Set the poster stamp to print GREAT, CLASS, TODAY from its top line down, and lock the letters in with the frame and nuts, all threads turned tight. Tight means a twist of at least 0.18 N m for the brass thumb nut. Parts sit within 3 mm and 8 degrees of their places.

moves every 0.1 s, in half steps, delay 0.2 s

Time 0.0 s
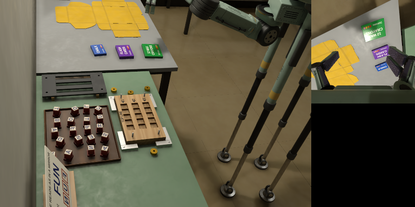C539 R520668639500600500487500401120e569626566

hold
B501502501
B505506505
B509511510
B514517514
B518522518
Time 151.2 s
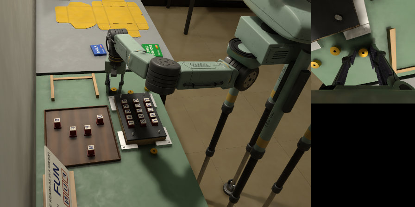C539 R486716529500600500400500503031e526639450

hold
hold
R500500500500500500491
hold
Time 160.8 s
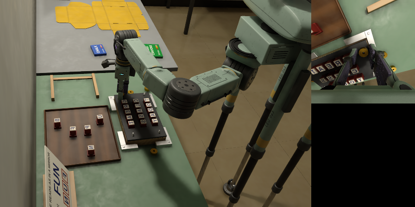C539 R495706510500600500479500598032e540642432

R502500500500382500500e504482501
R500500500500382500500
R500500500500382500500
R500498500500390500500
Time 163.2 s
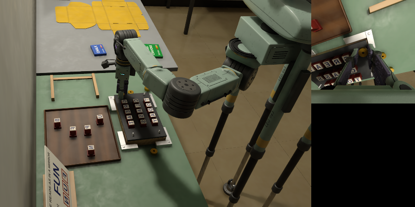C539 R495706510500600500526500596023e539645431

R498500500500618500500
R498500500500618500500
R498500500500618500500
R498500501500618500500e496520501
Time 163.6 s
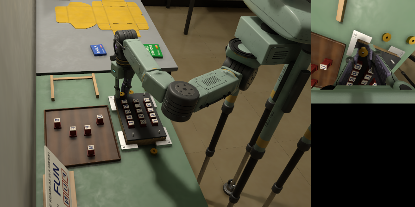C539 R495706510500600500595500532023e539648431

R498500501500616502500
R500500502500616500500
R500500502500618500500
R500500502500616500500
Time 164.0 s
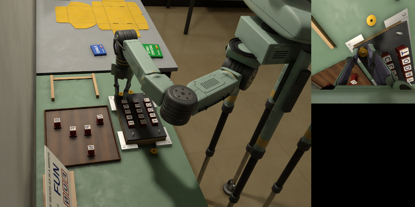C539 R495706510500600500585500447023e538651431

R500500502500618500500
R501500502500618500500
R501502502500620500500e498516501
R502502500500616500500
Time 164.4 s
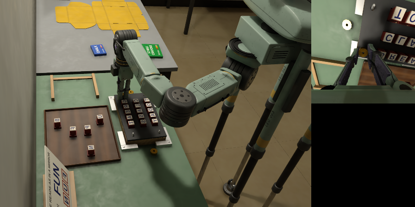C539 R494706510500600500524500403023e538653431

R502502500500614500500
R502500500500600500500
R502500500500572500510
R502500500500514500508
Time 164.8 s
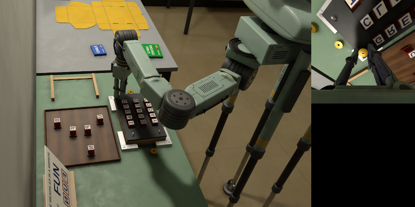C539 R495706510500600500443500418023e538655431

R500500500500456500500
R500500500500414500500e500498500
R500500500500392500500
R500500500500386500500
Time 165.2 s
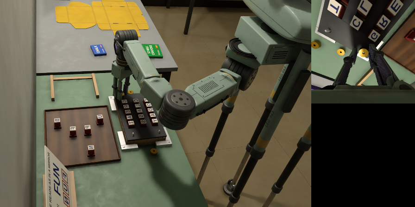C539 R495706510500600500455500411031e538655431

R498500500500384500500
R498500500500382500500
R498500500500382500500e500494500
R500500500502384500500
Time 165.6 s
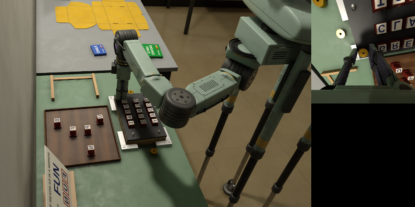C539 R495706510500600500539500408031e538652431

R500500500502382500500
R500500500500382500500
R500500500500380500500
R500500500500384500500e500492502
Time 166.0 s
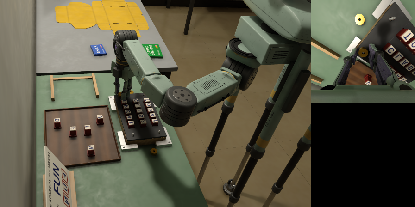C539 R494706510500600500592500461031e539650431

R500500498500382500500
R500500498500382500500
R500500498500384500500
R500500500500384500500
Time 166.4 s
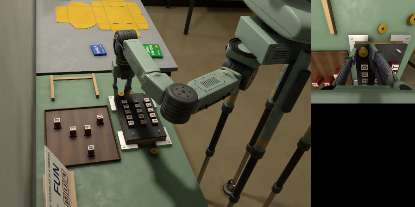C539 R494706510500600500583500556031e539647431

R500500500500384500500
R500500500500384500500
R500500500500382502500e502488500
R502500500500380502500
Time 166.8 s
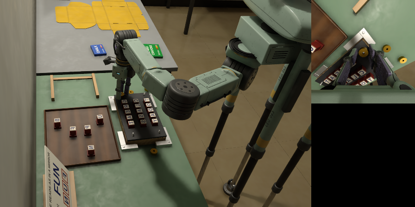C539 R495707510500600500512500599031e539643432

R502500500502384500500
R500500500502382500500
R500500500500382500500
R501500502500384500500
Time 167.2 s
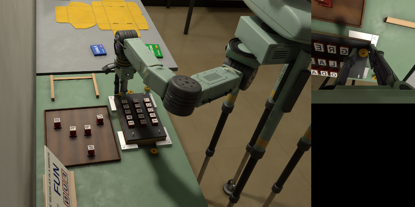C539 R495707510500600500430500572031e540640432

R500498502500386500500
R500500500500402500500
R500500500500422500500e501490502
R500500500502456500500
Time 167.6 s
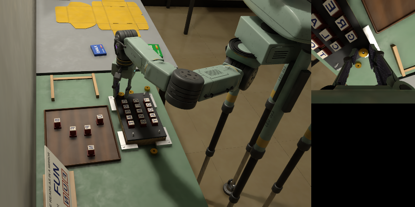C539 R495707510500600499400500498032e541634433

hold
hold
hold
R500500500500530500488
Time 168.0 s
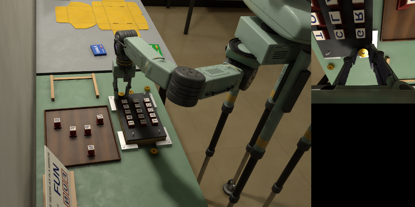C539 R495707510500600500402500479032e541634433

R500498500498562500500
R500500500498590500500
R500500500500608500500
R500500500500614498500
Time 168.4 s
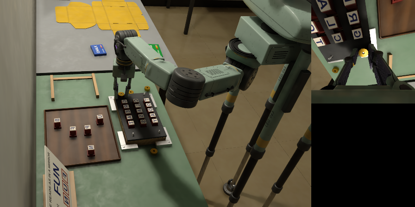C539 R495706510500600500400500510024e540636433

R500500500500616500494
R500500500500618500500
R500502500500618500500e497528495
R500502500500620500500
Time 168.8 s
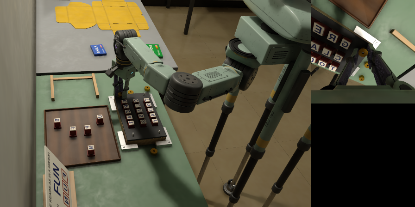C539 R495706510500600500442500581023e540640432

R500502500500618500500
R500502500500616500500
R498502500500616500500
R498502500500618500500
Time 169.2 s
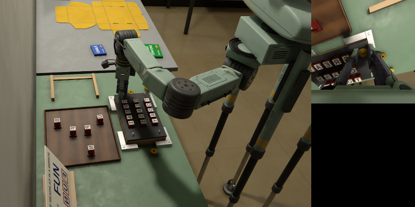C539 R495706510500600500526500596023e539645431

R498502500500620500500
R498502500500620500500e495520503
R498502500500618500500
R498502501500618500500
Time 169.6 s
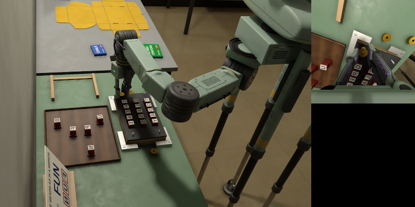C539 R495706510500600500595500531023e539648431

R498502501500618500500
R500502502500620502500
R500502502500618502500
R500502502500618500500e498520500
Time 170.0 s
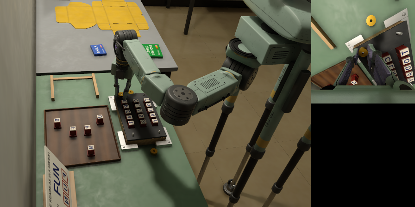C539 R495706510500600500585500447023e538651431

R500502502500616500500
R500502502500620500500
R500502502500620500500
R500502502500620500500
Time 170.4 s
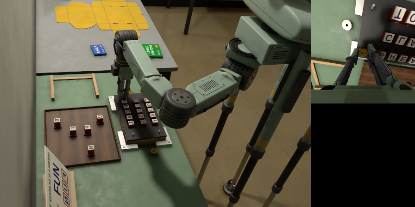C539 R495706510500600500524500403023e538654431

R501502502500614500500
R501502502500598500500
R501502502500572500510
R501502502500514500508
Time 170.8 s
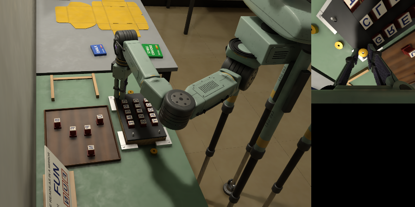C539 R495707510500600500442500419023e538655431

R500500500500458500500e500502500
R498498500500414500500
R498500500500392500500
R500500500500382500500
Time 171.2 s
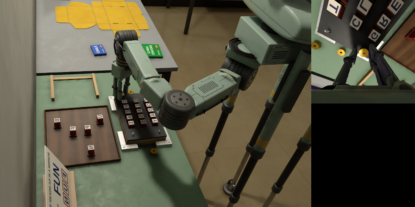C539 R495707510500600500444500417032e538655431

R500500500500384500500e500494500
R500500500500382500500
R500500500500384500500
R500500500500382500500
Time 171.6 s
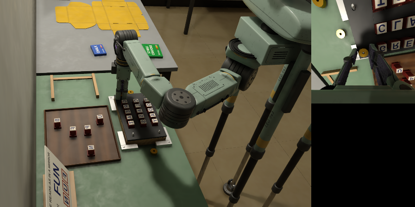C539 R495707510500600500537500407031e538653431

R498500500502384500500
R498500500502382500500
R500500498500382500500e502492499
R500500498500384500500
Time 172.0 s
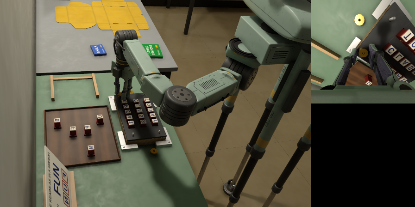C539 R494707510500600500596500470031e539650431

R500500500500382500500
R500500500500382500500
R500500500500384500500
R500500500500384500500e502490499
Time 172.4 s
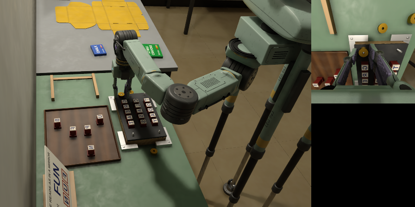C539 R494707510500600500589500545031e539647431

R500500498500384500500
R502500499500384500500
R502500500500384500500
R500500502500382500500
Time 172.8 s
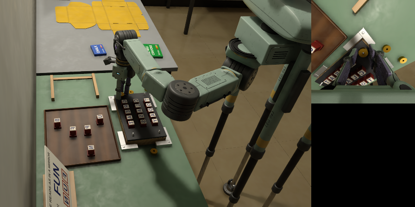C539 R494707510500600500523500597032e539644431

R500500500500384500500e502486500
R500498500500384500500
R502500500500384500500
R502500500500382500500
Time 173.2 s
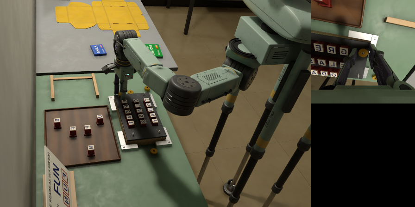C539 R495707510500600500440500580032e540640432

R500500500500384502500
R500500500500404500500e501486504
R500500502500424500500
R500500502500458500500
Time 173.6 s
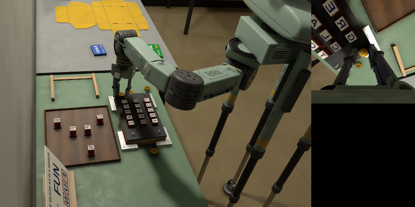C539 R495707510500600500400500499032e540635433

hold
hold
hold
R500500498500530500488
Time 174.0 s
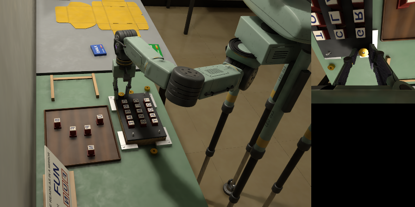C539 R495707510500600500402500480031e540634433

R500500498500562500500
R500500498500588500500
R500500500500606500500
R500500500500616500500e497528495
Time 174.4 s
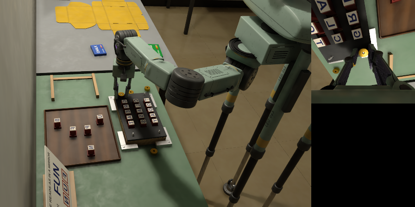C539 R495707510500600500402500521024e540636433

R500500498500616500494
R500500498500616500500
R500500498500620500500
R500500498500616500500
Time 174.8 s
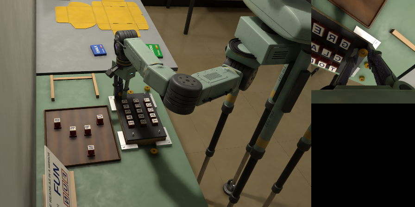C539 R495707510500600500443500582023e540642432

R499500498498618500500
R499500498498618500500e496522499
R499500498498618500500
R499500498498616500500
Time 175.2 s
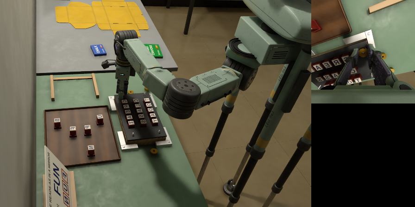C539 R495707510500600500538500593023e539646431

R499500498498618500500
R498500500500618500500
R498500500500616500500
R498500500500618500500
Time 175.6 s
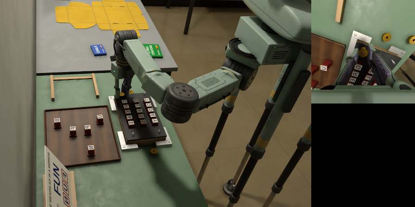C539 R495707510500600500595500531023e539649431

R498500500500618502500
R498500500500620502500e498520500
R498500500500618500500
R498500500500618500500
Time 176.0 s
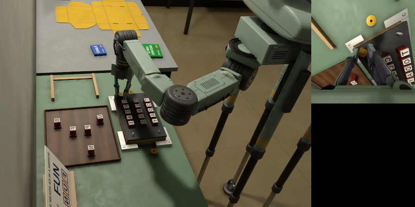C539 R495707510500600500584500446023e538652431

R498500500500618502500
R500500500500618502500
R500500500500616500500
R500502500500618500500
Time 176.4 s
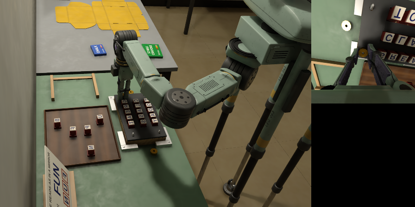C539 R495707510500600500523500403023e538654431

R500502500500616500500
R500500500500596500500e497512503
R500500502500570500510
R500500502500514500508
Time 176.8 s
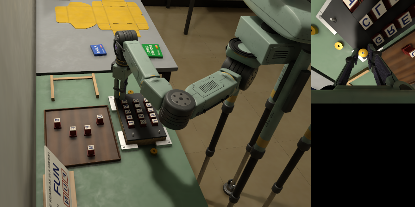C539 R495707510500600500436500423023e538656431

R500500500500456500500
R500500500500416500500
R500500500500392500500
R500500500500384500500
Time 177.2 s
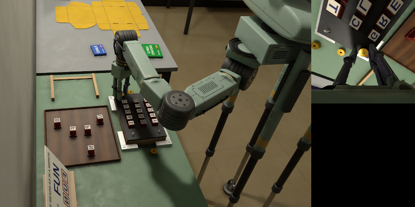C539 R495707510500600500453500412032e538655431

R498500500500386500500e500496500
R498500500500382500500
R500500500500382500500
R500500500500384500500
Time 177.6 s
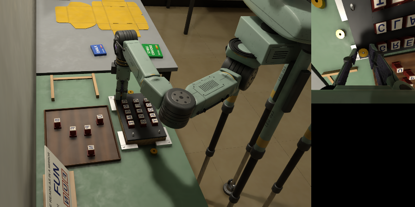C539 R494707510500600500526500403031e538654432

R500500500500384500500
R499500498500384500500e503496497
R500500498500384500500
R500500500500384502500
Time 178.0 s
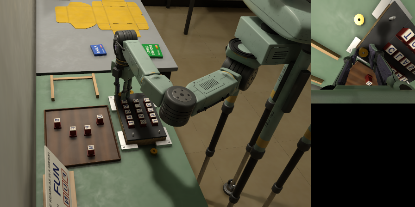C539 R494707510500600500595500469031e538651431

R500500500500384502500
R500500500502382500500
R500500498502384500500
R500500500500382500500
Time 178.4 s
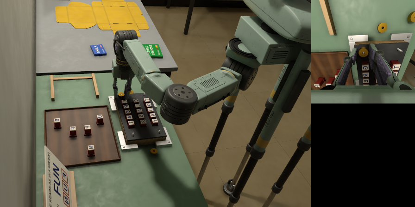C539 R494707510500600500586500552031e539648431

R500500500500384500500
R500500500500384500500e502490499
R502500500500382500500
R502500500500384500500
